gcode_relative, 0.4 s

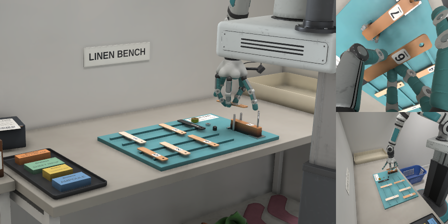R 442 -325 125, 1 1 -100, 23 97 1, 17, tips 0 -25 146, 90 -29 145, 7 10 146, -7 10 147, -100 -32 140. Camera -512 1264 596, 59 -77 -27, -79 -61 3

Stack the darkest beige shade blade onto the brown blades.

G91 G1 X-36.6 Y-40.9 Z-8.5 A0.0 B0.0 C0.0 S2.7
M100 (index) -1.1 0.0 0.1
M100 (middle) 1.8 -0.7 -0.2
M100 (ring) -1.1 -0.2 -0.5
